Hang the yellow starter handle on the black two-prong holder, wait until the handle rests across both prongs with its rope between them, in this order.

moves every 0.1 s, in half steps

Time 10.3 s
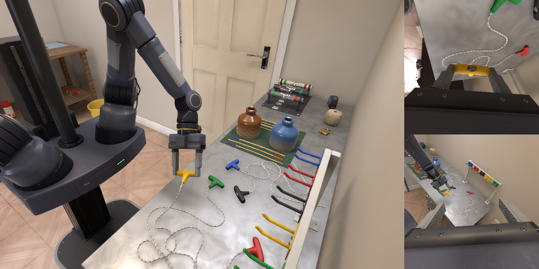C535 R400530336592538505520462410110e296539385 L490621375501577437586467462069e445512420

L528434463502534445500
L528440463506534445500
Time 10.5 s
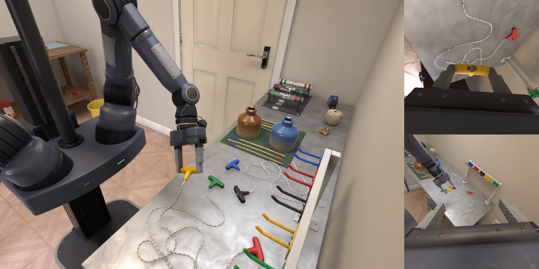C535 R400530336592538505520462410110e296539385 L493614371509576436573451451069e440509424

L531442462509534444500
L531446462511532445500
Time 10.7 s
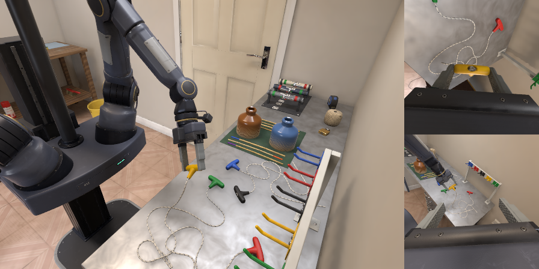C535 R400530336592538505520462410110e296539385 L496608366516576437554440441069e436508425

L531448462514532447500e463496492
L531450462519532447500e462500482
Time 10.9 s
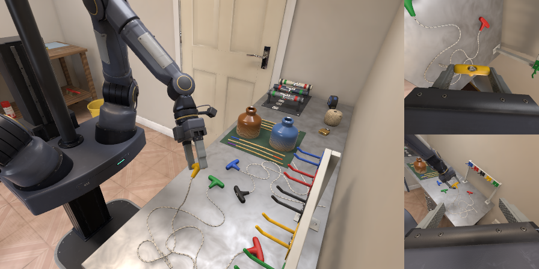C535 R400530336592538505520462410110e296539385 L499603362524575438534434433069e433507425

L532450460522532446500e461506475
L536452462522530448500
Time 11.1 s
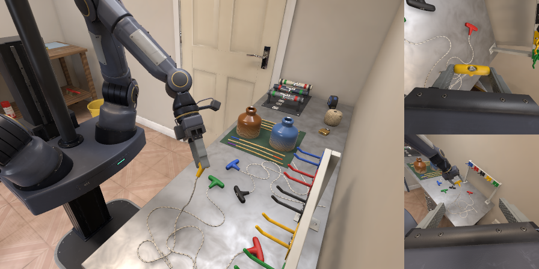C535 R400530336592538504520462409110e296539385 L502598358532574441512435425069e428508422

L537452459529530449500
L538454457530530450500
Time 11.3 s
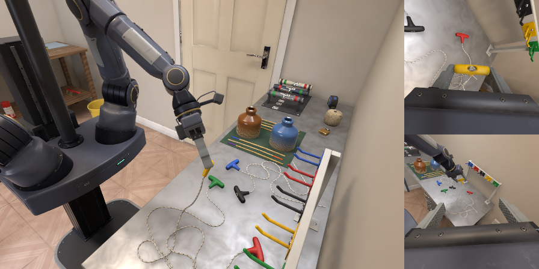C535 R400530336592538504520462410110e296539385 L506593354539573444492442419069e425510418

L542454454534530452500
L545454456535530455500
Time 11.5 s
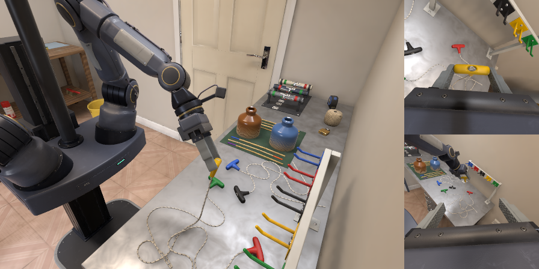C535 R400530336592538504520462409110e296539385 L511588349546572448474455415069e422512413

L549452449538532457500e483546428
L555456447539528460500e497550428
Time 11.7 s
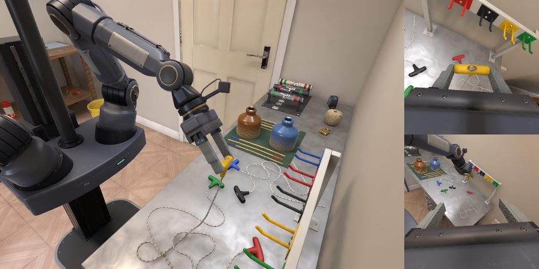C535 R400530336592538504520462409110e296539385 L516583343551571452458473414069e420517405

L554462449535524467500e512548438
L551470459528518476500
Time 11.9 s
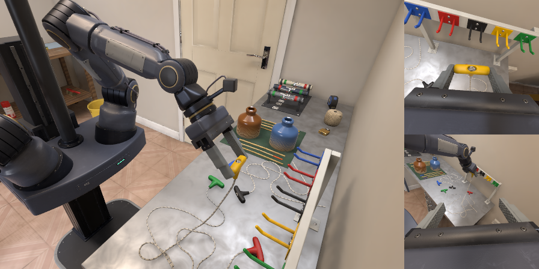C535 R400530335592538504520462409110e296539385 L521579337557571457448491415069e421522398

L541480469515510488500
L531488480
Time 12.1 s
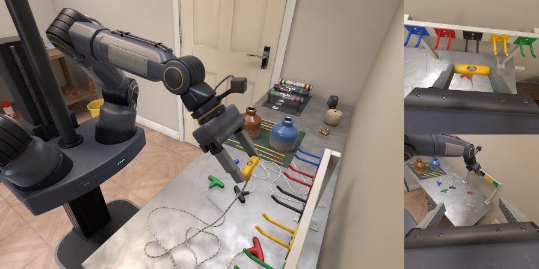C535 R400530335592538504520462409110e296539385 L526577333559571460444500417069e424526395

L516494490
L504496500498500499500
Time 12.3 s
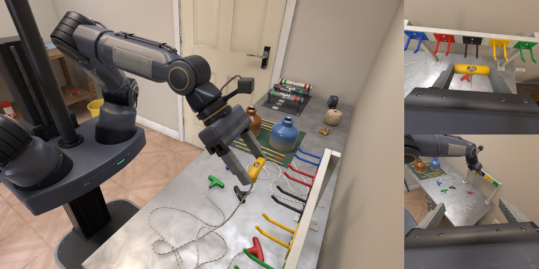C535 R400530335592538504520462409110e296539385 L528576332559570460444500417069e426527394

hold
hold
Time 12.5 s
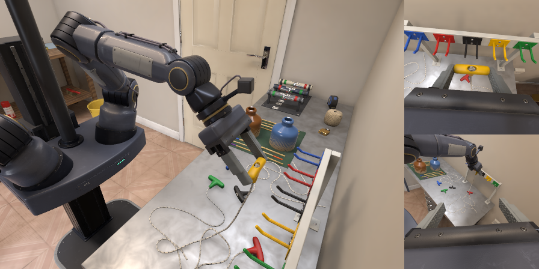C535 R400530336592538505520462409110e296539385 L528576332559570460444500417069e426527394

hold
hold
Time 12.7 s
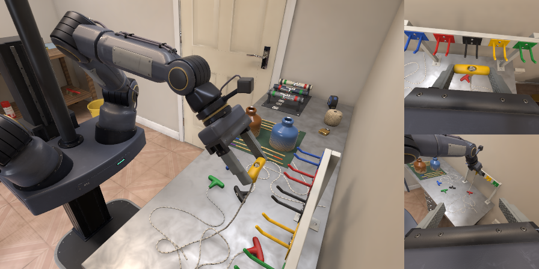C535 R400530336592538505520462409110e296539385 L528576332559570460444500417069e426527394

hold
L500498504
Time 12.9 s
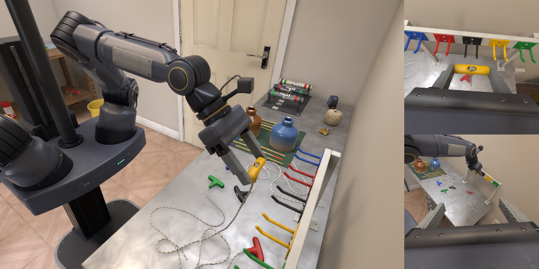C535 R400530336592538505520462409110e296539385 L528576332559570460444500417069e426527394

hold
hold
hold
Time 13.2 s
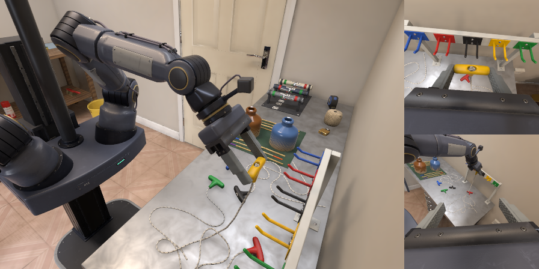C535 R400530336592538505520462409110e296539385 L528576332559570460444500417069e426526394

L514506494
L531512484501502498500
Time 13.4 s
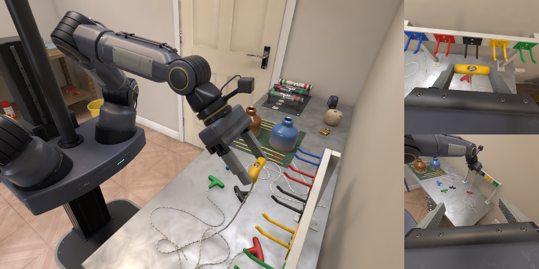C535 R400530336592538505520462409110e296539385 L529576331559570460444500417069e427527393

L544518476
L549518471501502498500
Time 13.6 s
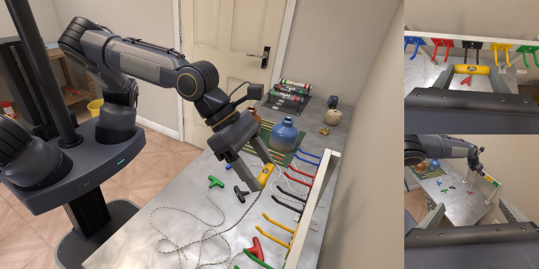C535 R400530336592538505520462409110e296539385 L534578329559570460443501418069e432530391

L549516471
L545514474
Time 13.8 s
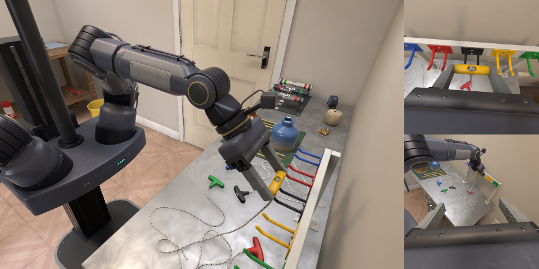C535 R400530335592538504520462409110e296539385 L539580325559570460443501418069e437534389

L533516481
L522518489
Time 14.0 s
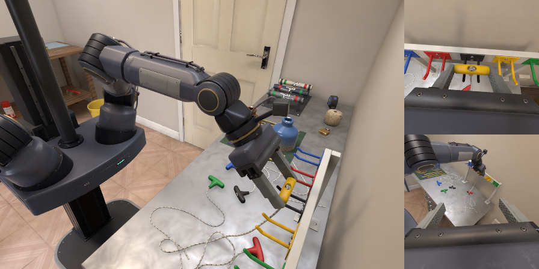C535 R400530335592538504520462409110e296539385 L543582323559570460443501418069e442537388

L512514495
L504508500
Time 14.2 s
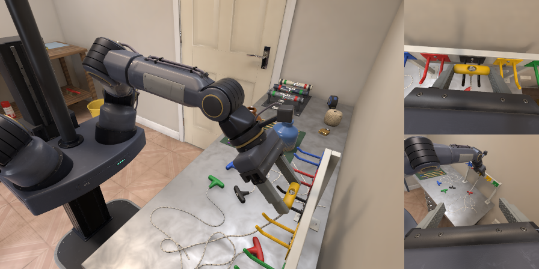C535 R400530335592538505520462409110e296539385 L544584322559570460443501418069e443539387

L499504502
L498500504
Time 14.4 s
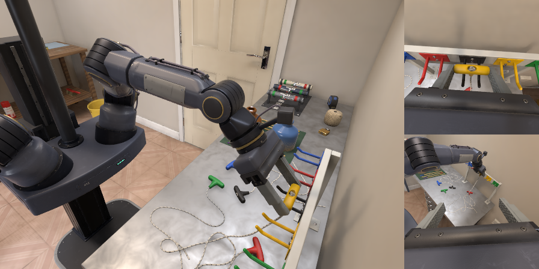C535 R400530335592538505520462409110e296539385 L544585322559570460443501418069e443539387

hold
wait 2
L500498504500500500514
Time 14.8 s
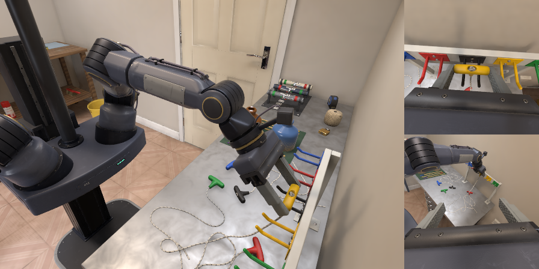C535 R400530335592538505520462409110e296539385 L544585322559570460443501418069e443539387

hold
hold
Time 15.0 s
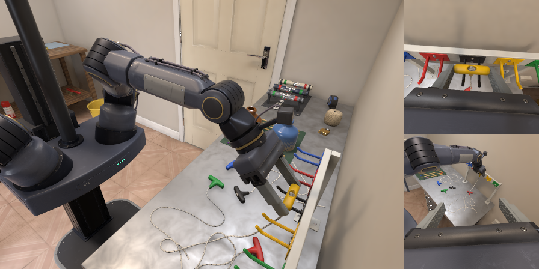C535 R400530335592538505520462409110e296539385 L544585322559570460443501418076e443539387

L499498502
hold
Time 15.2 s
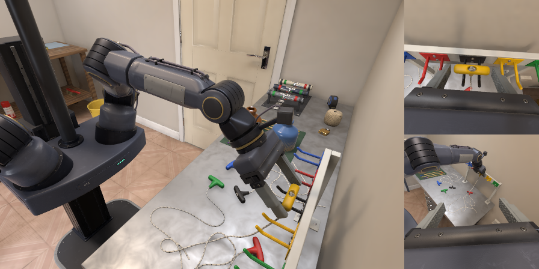C535 R400530335592538505520462409110e296539385 L544585322559570460443501418083e443539387

hold
L497496505
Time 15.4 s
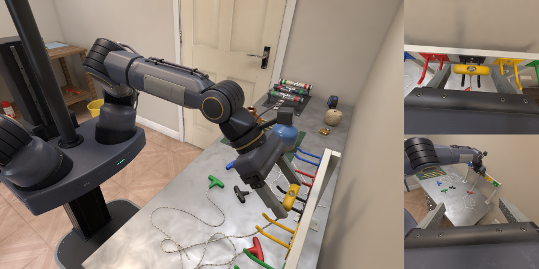C535 R400530335592538505520462409110e296539385 L544585322559570460443501418083e443539387

L491490509
L481480515
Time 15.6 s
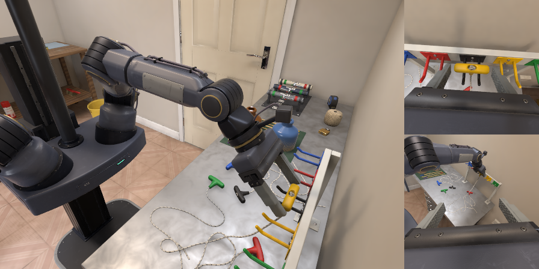C535 R400530335592538505520462409110e296539385 L543584322559570460443501418083e443538387

L468470522e462476507
L457464531
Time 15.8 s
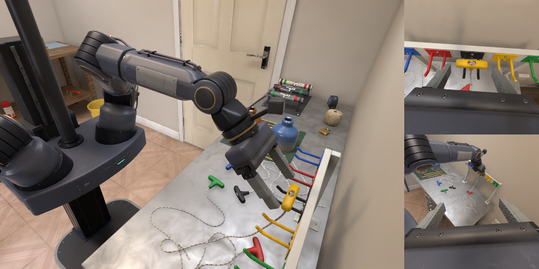C535 R400530335592538505520462409110e296539385 L539580325559570460443501418083e439536388

L443464540
L436464545
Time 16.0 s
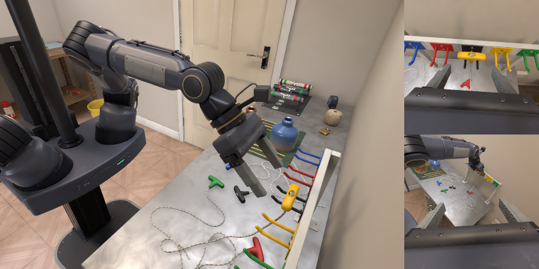C535 R400530335592538505520463409110e296539385 L533577329559570459443501418083e433531391

L436470545
L446478539
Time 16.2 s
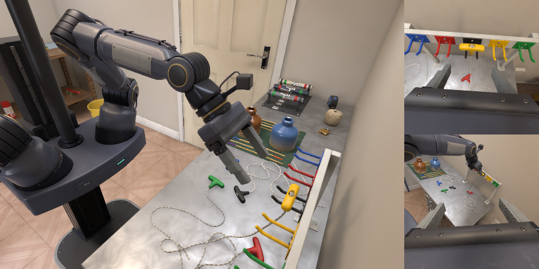C535 R400530336592538505520462409110e296539385 L526574333559570459442501418083e426526395

L457484531
L470490523
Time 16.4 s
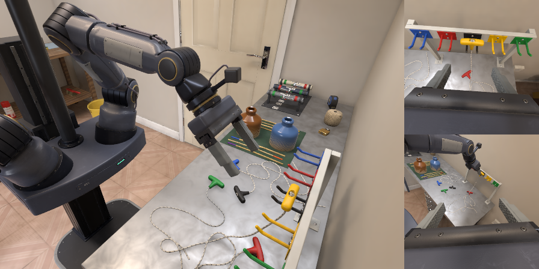C535 R400530336592538505520462409110e296539385 L522572336559570459443501418083e421523398

hold
L497498505
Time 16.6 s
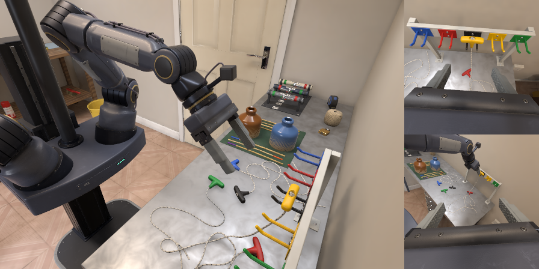C535 R400530336592538505520462409110e296539385 L521572337559570460443501418083e419522399

hold
hold
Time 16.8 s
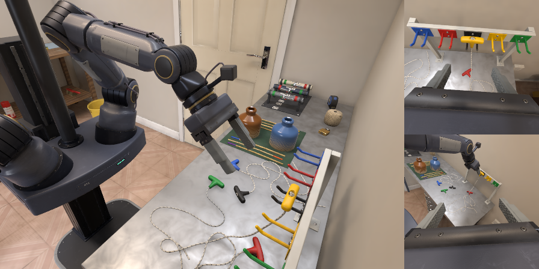C535 R400530336592538505520462409110e296539385 L521572337559570460443501418083e419522399

hold
hold
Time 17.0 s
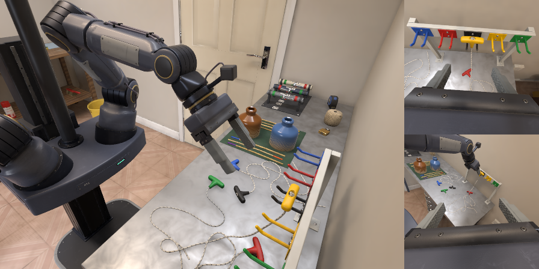C535 R400530336592538505520462409110e296539385 L521572337559570460443501418083e419522399

hold
hold
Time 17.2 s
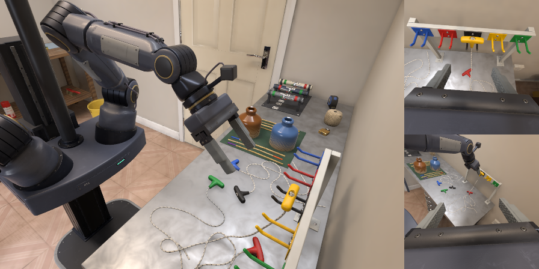C535 R400530336592538505520462409110e296539385 L521572337559570460443501418083e419522399

hold
hold
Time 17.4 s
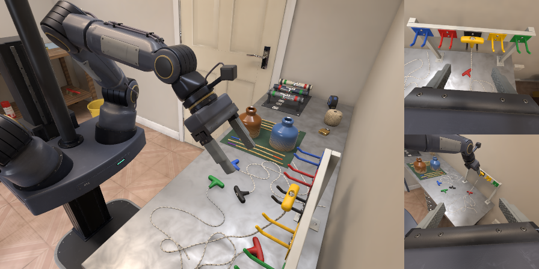C535 R400530336592538505520462409110e296539385 L521572337559570460443501418083e419522399

hold
hold
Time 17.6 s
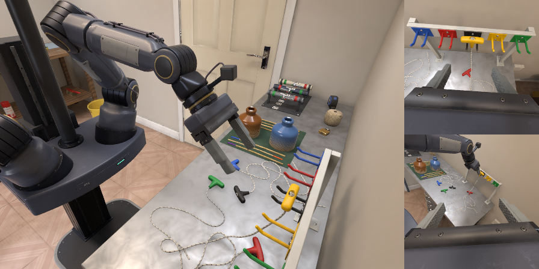C535 R400530336592538505520462409110e296539385 L521572337559570460443501418083e419522399

hold
hold
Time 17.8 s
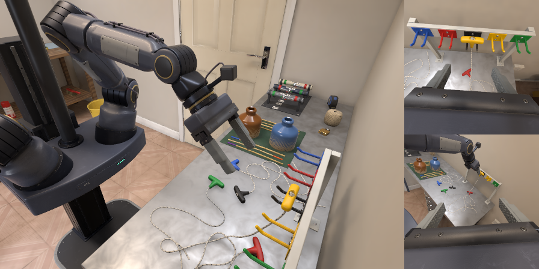C535 R400530336592538505520462409110e296539385 L521572337559570460443501418083e419522399

hold
hold
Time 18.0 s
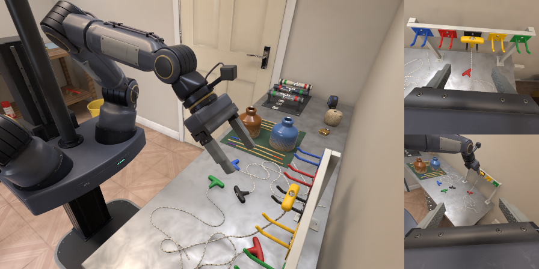C535 R400530336592538505520462409110e296539385 L521572337559570460443501418083e419522399

hold
hold
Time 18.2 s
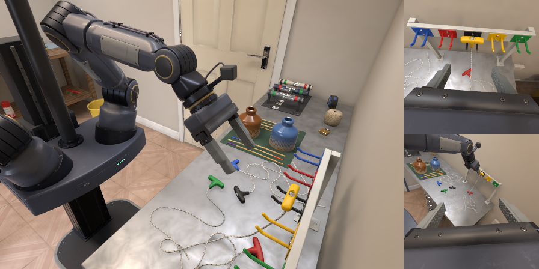C535 R400530336592538505520462409110e296539385 L521572337559570460443501418083e419522399

hold
hold
